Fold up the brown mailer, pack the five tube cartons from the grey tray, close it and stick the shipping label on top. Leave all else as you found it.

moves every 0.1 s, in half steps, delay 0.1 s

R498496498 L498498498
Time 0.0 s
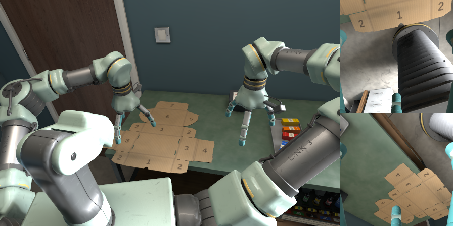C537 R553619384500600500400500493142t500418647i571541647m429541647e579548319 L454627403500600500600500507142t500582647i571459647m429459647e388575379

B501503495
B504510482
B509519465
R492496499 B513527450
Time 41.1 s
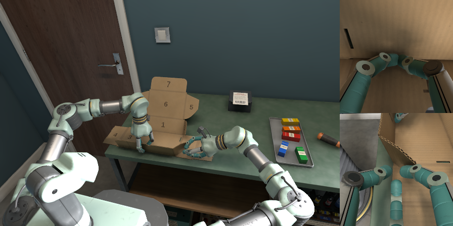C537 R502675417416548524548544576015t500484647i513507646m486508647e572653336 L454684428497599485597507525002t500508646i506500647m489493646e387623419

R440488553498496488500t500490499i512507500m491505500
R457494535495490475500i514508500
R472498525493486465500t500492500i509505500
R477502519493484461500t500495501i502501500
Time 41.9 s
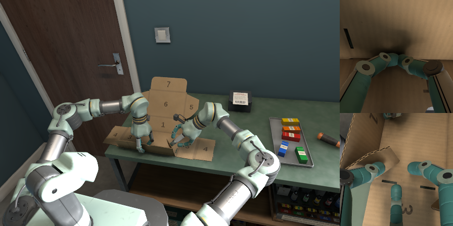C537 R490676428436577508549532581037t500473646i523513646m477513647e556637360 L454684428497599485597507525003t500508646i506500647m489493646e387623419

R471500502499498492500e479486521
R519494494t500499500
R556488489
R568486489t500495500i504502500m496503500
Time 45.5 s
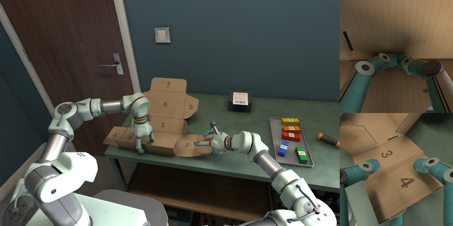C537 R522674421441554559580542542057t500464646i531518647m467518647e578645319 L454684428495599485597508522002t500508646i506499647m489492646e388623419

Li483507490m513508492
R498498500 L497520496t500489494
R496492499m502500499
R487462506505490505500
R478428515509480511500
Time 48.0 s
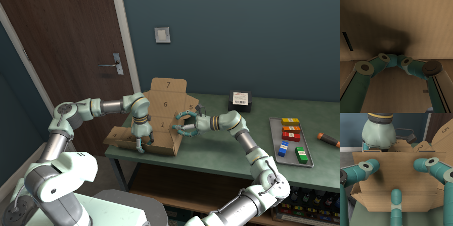C537 R496656432408528526538548579058t500464646i532518646m467519647e564652349 L454684428495599485597508522002t500507646i506499646m489492646e388623419

R490504503489500460500m501500500
R488508502489500460500t500501500i499500500e485434522
R485514504489500462500t500501500m502499500
R483522504489500462500
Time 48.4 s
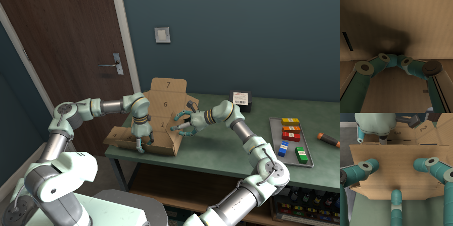C537 R495659433418552524549542576057t500464646i532517646m468519647e563640352 L454684428495599485597508522002t500507646i506499646m489492646e388622419

R488538502490500472500
R492546501494500483500
R496538499497500492500
Ri497502501m501499500
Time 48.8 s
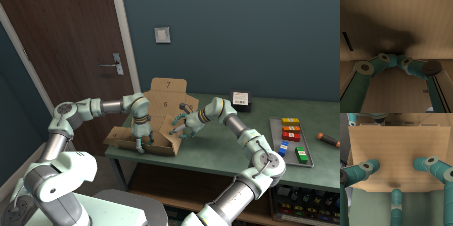C537 R494665433425563522554539574057t500464646i533516646m468519647e561637354 L454684428495599485597508522002t500507646i506499646m489492646e388622419

R498508500i497503501
Ri496503500
hold
R500502500500500502500i495504500
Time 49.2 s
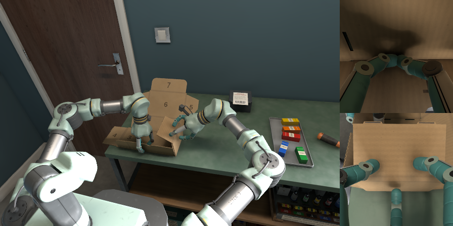C537 R494666433426564522555538575056t500464646i533516647m469518647e561637355 L454684428495599485597508522002t500507646i506499646m489492646e388622419

R513492496502500514500
R527480494506500529500i495504500
R540476489511504540500i495503500
R542480485513506542500
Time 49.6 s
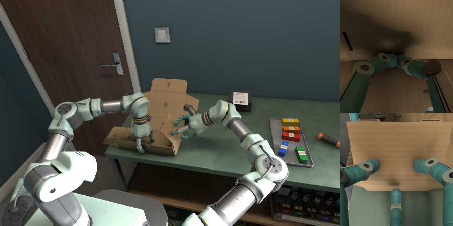C537 R497663432418552524549543576054t500464646i528520647m469518647e564643351 L454684428495599485597508522002t500507646i506499646m489492646e388622419

R551486479511512538500
R560494474510514532500i502499500
R577504468508518519500i503498500
R590518464505520509500i503498500
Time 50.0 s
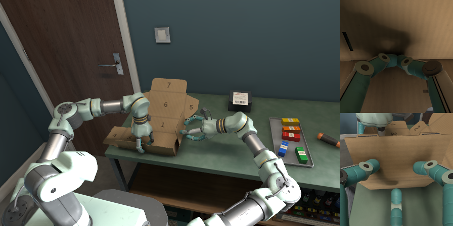C537 R506661429412533533546547575054t500465646i528520647m469518647e569650342 L454684428495599485597508522002t500507646i506499646m489492646e388622419

R596532462498520498500
R590532464495516491500i500499500m501499500e524492439
R563486478490508483500t500503499i495496498m505497498
R537428495489500476500t500503500i497498500m503498500
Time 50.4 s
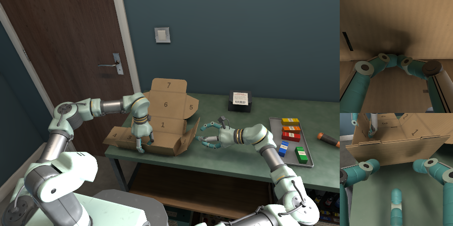C537 R524667422417535543555547569054t500465646i530518647m470517647e574653328 L454684428495599485597508522002t500507646i506499646m489492646e388622419

R509390507487496474500t500504500i497498500m504498500
R490388513486494472500t500503501
R459402521484494468500t500503500i496497499m504497499
R430416529484494466500i498498500m502498500
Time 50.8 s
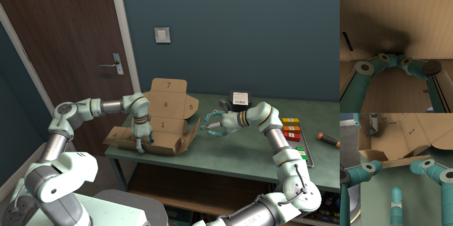C537 R525647424424554536562542566044t500469647i526515646m474515646e572635335 L454684428495599485597508522002t500507646i506499646m489492646e388623419

R407438534485494464500t500505500i496498500m504498500
R400458535485492464500
R396488535486490466500t500504500i496498500m503499500
R393516534488490468500i497498499m503498499
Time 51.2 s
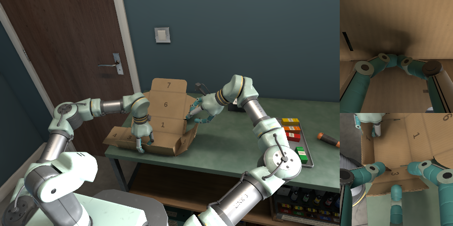C537 R508639430437573526567534566036t500474646i522513646m478513646e560621350 L454684428495599485597508522002t500507646i506499646m489492646e388623419

R391534534488488468500t500506498i492495497m508495497
R393542532490488470500t500502500i499499500m502499500e415466575
R409558528491490475500t500505498i495497498m505497498e427486565
R433578521494496483500t500498501i503502502m497502502
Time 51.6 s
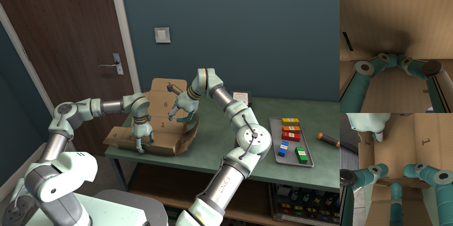C537 R489647436450585517568526569026t500478646i518510645m482510645e546615364 L454684428496599484597508522002t500507646i506499646m489492646e389622419

R456600514495498489500
R470608510499500494500m496502502
R475614507499500494500
R477610507
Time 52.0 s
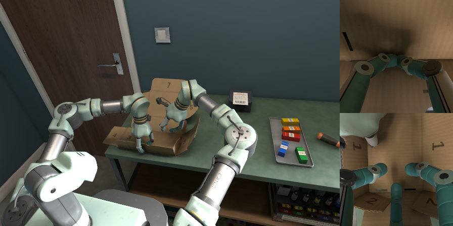C537 R483664438455588514569524569031t500476646i520512646m480512647e543620368 L454684428496599484597508522002t500507646i506499646m489492646e388623419

R483588504499500496500
R492558501
R498538500
R500532500
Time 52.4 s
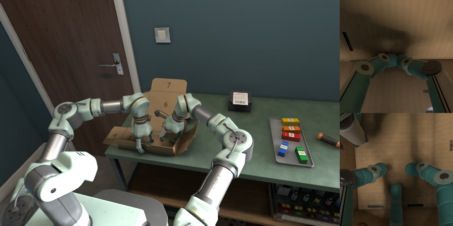C537 R480680439457589514569523569031t500476646i520512647m479512647e543630371 L454684428496599485597508522002t500507646i506499646m489492646e388622419

R500522500
hold
Rm497502501
Rm496503502
hold
Rm495504503 L497518496
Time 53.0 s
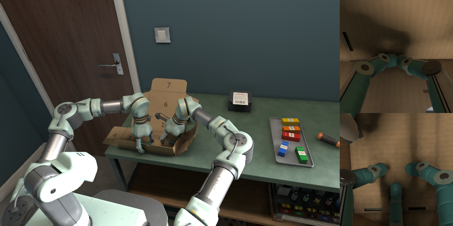C537 R481683439457589514569522569029t500476646i520512647m482510645e543632371 L454684428496599485597508522002t500507646i506499646m489492646e388623419

L497508494498498502500
Rm494505503 L497500494498496502500i484507491m512508493
Rm493505503 L499498494t500496497i491503495m507505496
R496504497m493506504 L499498494t500509500i506494499m496499499
Lt500516500i515488500m489495500
